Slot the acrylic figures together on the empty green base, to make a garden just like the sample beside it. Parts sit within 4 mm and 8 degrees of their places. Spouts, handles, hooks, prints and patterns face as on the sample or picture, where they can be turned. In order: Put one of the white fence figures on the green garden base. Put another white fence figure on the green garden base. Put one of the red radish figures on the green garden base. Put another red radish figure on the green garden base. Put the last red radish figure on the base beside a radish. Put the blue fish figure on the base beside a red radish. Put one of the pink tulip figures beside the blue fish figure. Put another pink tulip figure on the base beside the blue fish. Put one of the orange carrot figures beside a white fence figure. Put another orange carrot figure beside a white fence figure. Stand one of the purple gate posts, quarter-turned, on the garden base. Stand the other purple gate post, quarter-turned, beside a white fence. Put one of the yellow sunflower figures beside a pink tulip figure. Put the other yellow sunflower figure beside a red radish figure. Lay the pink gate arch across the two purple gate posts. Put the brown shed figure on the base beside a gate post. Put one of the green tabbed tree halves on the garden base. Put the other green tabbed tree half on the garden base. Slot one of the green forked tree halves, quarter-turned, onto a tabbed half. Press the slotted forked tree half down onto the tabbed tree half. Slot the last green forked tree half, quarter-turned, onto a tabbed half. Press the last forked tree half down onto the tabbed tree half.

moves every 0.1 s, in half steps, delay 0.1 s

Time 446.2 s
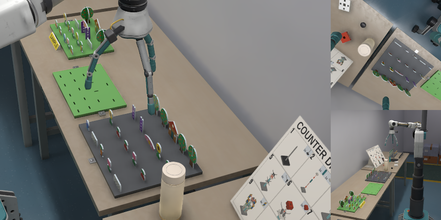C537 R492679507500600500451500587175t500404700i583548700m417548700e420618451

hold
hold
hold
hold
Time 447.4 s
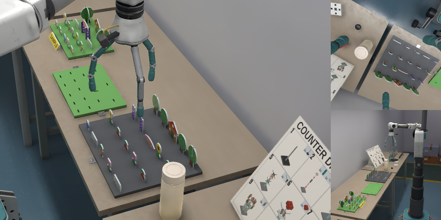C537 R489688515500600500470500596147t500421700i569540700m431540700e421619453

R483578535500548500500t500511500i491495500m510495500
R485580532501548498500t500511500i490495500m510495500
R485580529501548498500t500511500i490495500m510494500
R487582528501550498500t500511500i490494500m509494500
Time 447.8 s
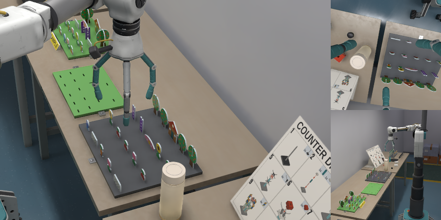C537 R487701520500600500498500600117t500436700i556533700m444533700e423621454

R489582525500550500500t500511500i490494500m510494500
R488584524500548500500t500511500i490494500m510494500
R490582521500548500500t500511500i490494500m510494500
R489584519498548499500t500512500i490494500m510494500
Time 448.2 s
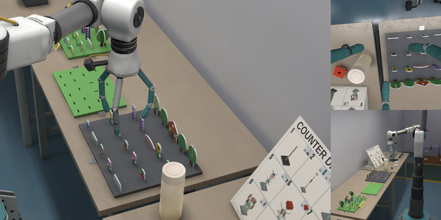C537 R485716524499600500525500597087t500451700i543525700m457525700e426625456

R490584518498548499500t500512500i490494500m510494500
R490584518500550500500t500512500i490494500m511494500
R491584516501550498500t500512500i489494500m511494500
R491584513501550498500t500513500i489494500m511494500
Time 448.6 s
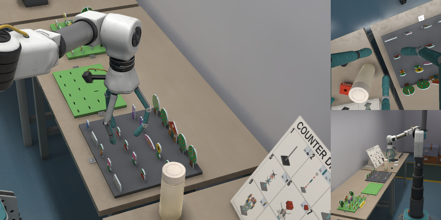C537 R484730526499600500551501586055t500467700i530518700m470517700e429630458

R491584513500548497500t500513500i489494500m511494500
R491584513500548500500t500512500i489493500m511494500
R494586513500548500500t500506500i495497500m505497500
R495586512500548500500t500504500i495497500m505497500
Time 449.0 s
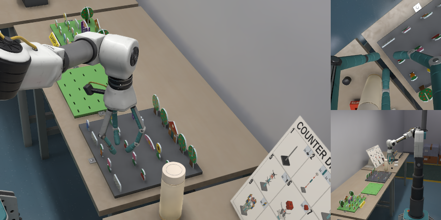C537 R484742528499600500571501571027t500482700i518510700m482510700e431635461

R494586510500548497500t500504498i495497498m505497498e514536520
R492580509500546497500t500509497i490494496m510494496
R493566508500538497500t500499500i499499500m501500500
R495550506500530500500
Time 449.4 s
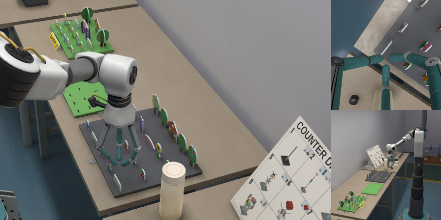C537 R483757530500600500587500549009t500489698i510506697m490506697e434641464

R496530505500518500500i504502502m496502502
hold
hold
R497498500
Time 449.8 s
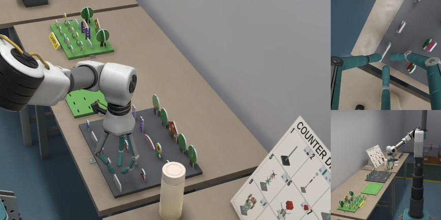C537 R483762531500600500592500540019t500484699i514508699m487508699e435645466

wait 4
R494494500
hold
hold
hold
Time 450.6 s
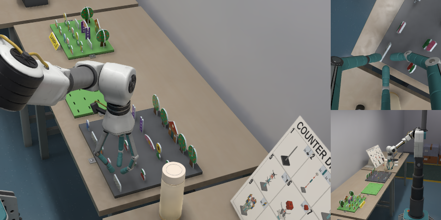C537 R482762530500600500592500540019t500484699i514508699m487508699e435645466

hold
R499510502
R499524502
R497544500
R497554500
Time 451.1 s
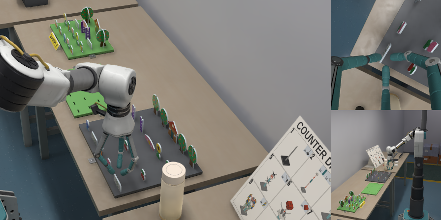C537 R483765530500600500592500540019t500484699i514508699m487508699e435646467

R496550502
R499538502
R497522500
hold
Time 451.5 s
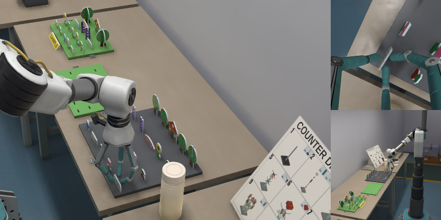C537 R483773530500600500592501540019t500484699i514508699m487508699e436650469

hold
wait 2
R496498502t500504500i496498500m504498500
R496500502
R496502502t500504500i496498500m504498500
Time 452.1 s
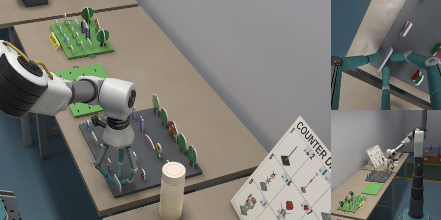C537 R482773530500600500592500540014t500486699i512507699m489507699e436651469

Rt500504500i496498500m504498500
Rt500504500i496498500m504498500
R497496500t500504500i496498500m504498500
R497480500t500499500i496497500m504497500
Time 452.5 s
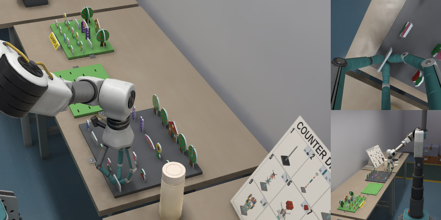C537 R482774531500600500592500540006t500490700i508505700m493505700e436651469

R497458503i500499500m505497500
R495426515t500507498i493495497m507495497
R491402532t500519493i480489490m519489490
R484400565t500528488i468482482m530482481
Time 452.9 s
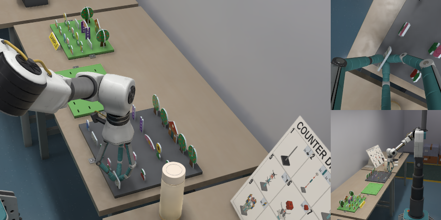C537 R482769531500600500592500540003t500490700i507503700m496503700e435648468

R476412593500500500500t500528487i466480479m533479479
R471434620m532480480
R468454633t500527488e540538558
R465472642501500498500i467480480e544548572
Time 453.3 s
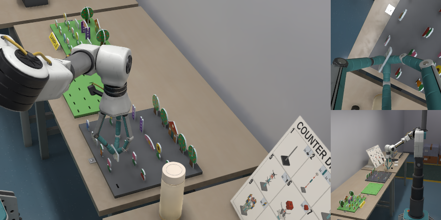C537 R479754544500600500592500540000t500493698i505503699m497504699e437648470

R466484644e545554583
R466496644e542560592
R466502644
R467506643
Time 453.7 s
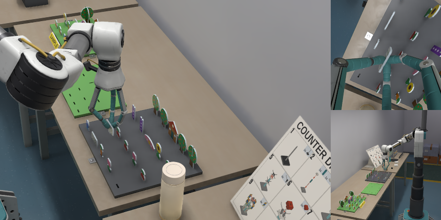C537 R474751567501600500592499540000t500493698i505503699m497504699e445656483

R464510643
R464514643501500498500
R464516643
R465522642e512544624
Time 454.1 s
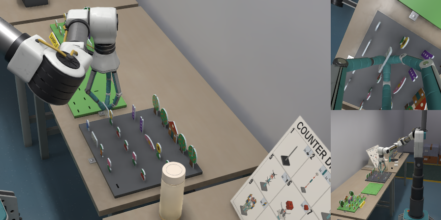C537 R469753591501600500592499540000t500493698i505503699m497504699e450667502

R467526640500500497500e507540627
R466534637e498538628
R466542632e489538623
R472552613503500497500e483534606
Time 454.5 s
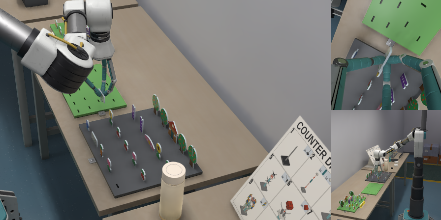C537 R464757614501600500592499540000t500493698i505503699m497504699e452674524

R477558588
R486554556
R491544529
R495528512
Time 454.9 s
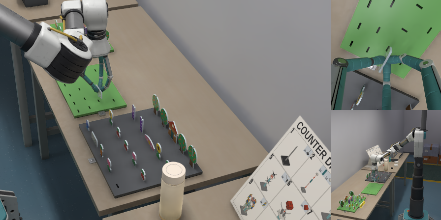C537 R460768631502600501592498540000t500493698i505503699m497504699e448680541

hold
hold
hold
hold
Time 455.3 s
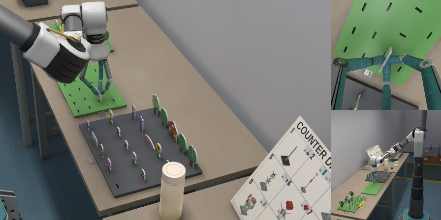C537 R460770632502600501592497540000t500493698i505503699m497504699e448681541

R497498500497504500500
R497500500496510502500
R496502502494512500500
R499506502
R496508502
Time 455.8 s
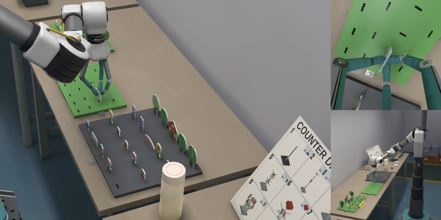C537 R460771631502600499593499536000t500493698i505503699m497504699e447682543

R497510500
R497512500
R499512502
R497514500
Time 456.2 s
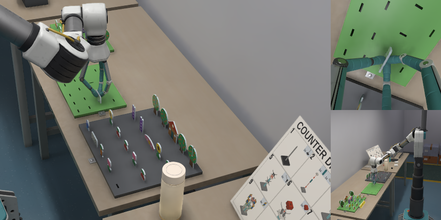C537 R460772632502600498594499535000t500493698i505503699m498504699e447682543

R497518500
R497518497
hold
hold
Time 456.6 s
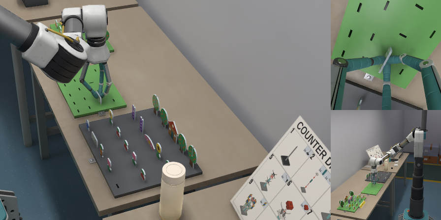C537 R460774632502600499594499535000t500493698i504503698m497504699e446683544

hold
R498502499t500514495i482490492m517489492
R500500500t500501500i500500501m500500501
R500498500t500499500i501500500m499500500
R500496500t500499500i501500500m499500500
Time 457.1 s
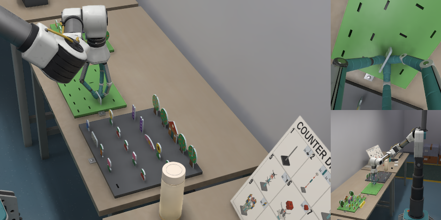C537 R460774632502600499594499535002t500492699i506504700m496505700e446683544

R500482500t500499499i501500499m499500499
R498464496t500498499i502501499m498501499
R500440476t500493500i506503500m492503500
R499426449502498501500t500493501m492503501e528470437
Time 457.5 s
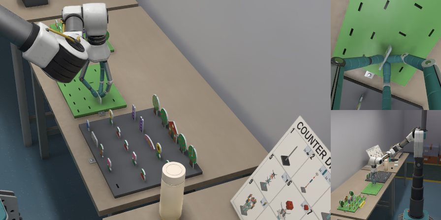C537 R461771631502600498594499535007t500489698i508505699m494506699e447682544

R501434413t500497501
R503450386500496503500i502501500
R503468368500496503500m499500500
R502482362i501500500
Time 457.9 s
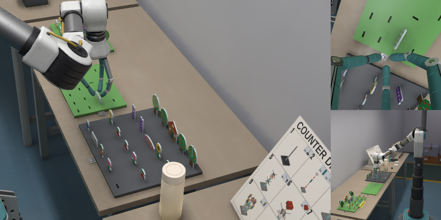C537 R461761615501600499593499536019t500484699i513508699m487508700e450677524

R502492359499496502500
R502500362499496502500e486460369
R501514364499496502500e479458377
R502526372502496501500
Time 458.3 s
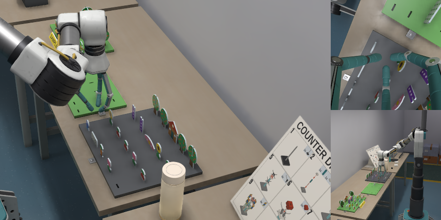C537 R462760594501600500592499538019t500484699i514508699m487508700e449673508

R499546399
R499558433500498500500
R497560466
R498548487
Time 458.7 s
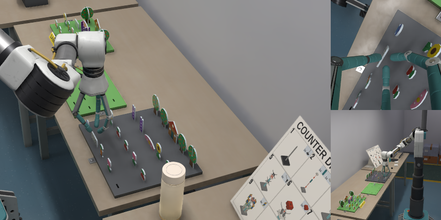C537 R462768578500600500592500540019t500484699i514508699m487508700e445669493

R497528497
R497512500
R497504500500500500500
R499500502
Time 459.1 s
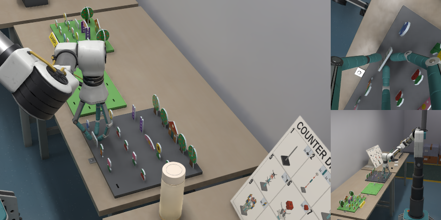C537 R462773577500600500592500540019t500484699i514508699m487508700e443671493

hold
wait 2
R497498500t500502500i498499500m502498500
R497500500t500504500i496498500m504497500
Rm504497500
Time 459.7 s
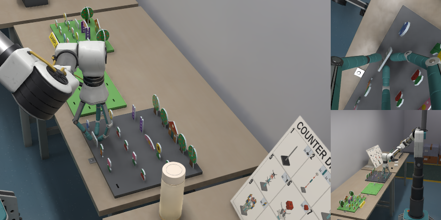C537 R462773577500600500592500540018t500485699i513508699m487508700e443671493

Rt500504500i496498500m505497500
R497500500t500504500i496498500m505497500
R497496500t500504500i496498500m505497500
R497482500t500499500i496497500m501499499
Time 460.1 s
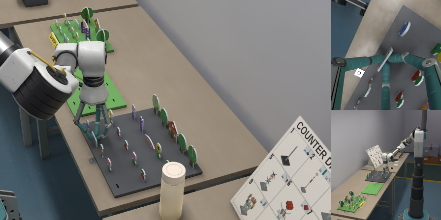C537 R462774577500600500592500540006t500490699i508505699m493504700e443671493

R497462503i496497500
R492436525i496497500m500500499
R487422552t500507498i493496497m509495497
R480426588t500518493i481489489m522488490e530502557
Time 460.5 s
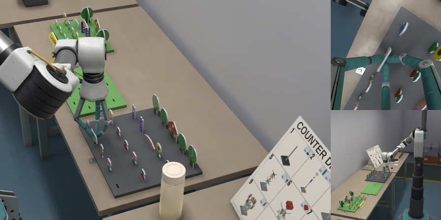C537 R462767579500600500592500540004t500488699i505503700m493504699e445670494

R476440614t500527488i469482481m533481482e532514586
R472458631t500528488i467481480m534480480e529526607
R468470639t500526488e522532619
R467480643e515532626
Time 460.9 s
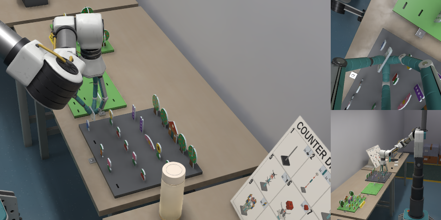C537 R459759594500600500592500540000t500492698i503503699m496503699e449672505

R467488643500500497500e508528628
R467494643
R468496641
R468498641501500498500
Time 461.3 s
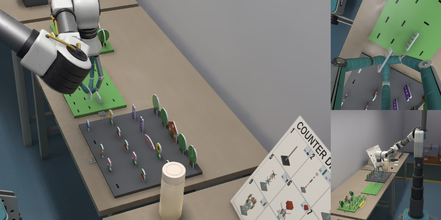C537 R454757618500600500592500540000t500492698i503503699m496503699e451677527

R468500641
R468506641e476506632
R468512641e469500634
R469520640503500497500e462498633
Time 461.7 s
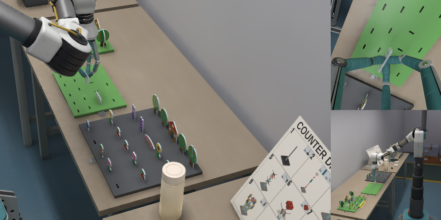C537 R449757641501600500592500540000t500492698i503503699m496503699e448680550

R469530634e450498629
R473544614e446500612
R478550590
R486550556
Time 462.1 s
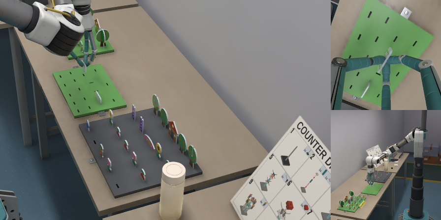C537 R444763665501600500592499540000t500492698i503503699m496503699e438679576

R492542528
R497526510
hold
R497504500
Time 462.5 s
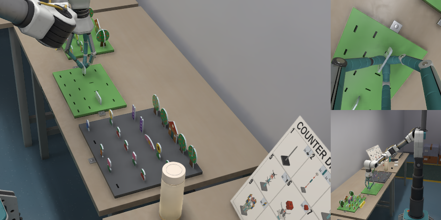C537 R443770670502600500592498540000t500492698i503503699m496503699e435680580

hold
hold
hold
R497498500503500500500
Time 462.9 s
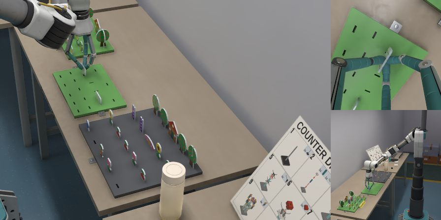C537 R443770670502600501592498540000t500492698i503503699m496503699e434681580

R498500499510500498500
R497502497513500498500
R498506496
R497506500
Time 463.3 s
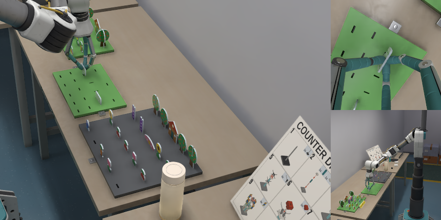C537 R443771670503600505592496540000t500492698i503503699m496503699e435682577

R499510502
R499512502
R497512500
R498512499
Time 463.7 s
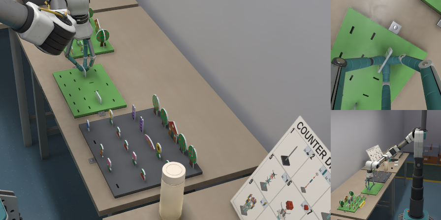C537 R444773671503600507592495540000t500493697i503503699m496503699e435683576

R497516500
R497514500
R496512499
hold
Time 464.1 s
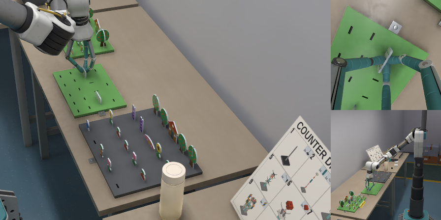C537 R444774671503600507592495540000t500493697i503503699m496503699e434683576

R496506499
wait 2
R497502500t500522491i472482483m529482483
R500500500t500510496i486491492m514490492
Rt500496501i504501499m497501499
R497496500t500492502i510505501m490505501
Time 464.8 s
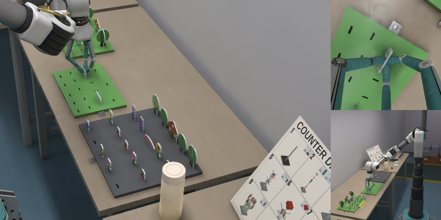C537 R444774671503600507592495540000t500492697i504503699m496503699e434683576

R497482500t500492502
R498462496
R509442474e535484469
R523432446499500502500t500501500i501500500e550480442
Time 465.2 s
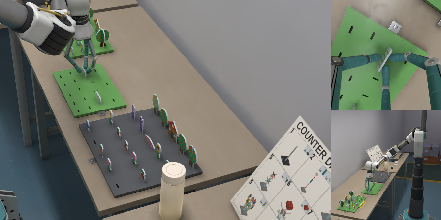C537 R444771670503600507592495540019t500483699i513508700m487508699e436682574

R536438415497500500500t500501500e557482415
R546452392496500502500e556486398
R550468377e550488387
R554476372496500502500
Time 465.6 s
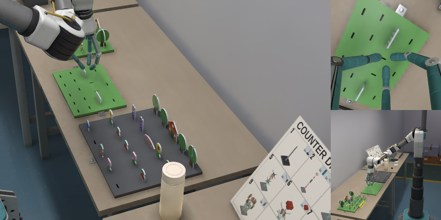C537 R449763659503600506592495540019t500484699i514508700m486508699e443680563

R553482371
R553486371496500502500
R553490371496500502500
R555492371496500502500e520474385
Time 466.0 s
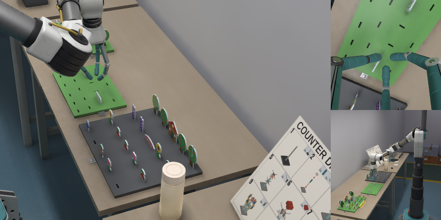C537 R459759635502600504592497540019t500484699i514508700m486508699e450678538

R554496370496500502500e516470387
R554496370496500502500
R554500370
R554504370496500502500
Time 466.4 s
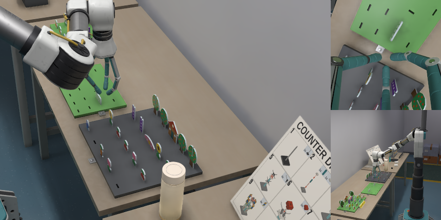C537 R468759613501600502592498540019t500484699i514508700m486508699e452673520

R553512374
R550522380
R542538402497500500500e488482437
R529550430
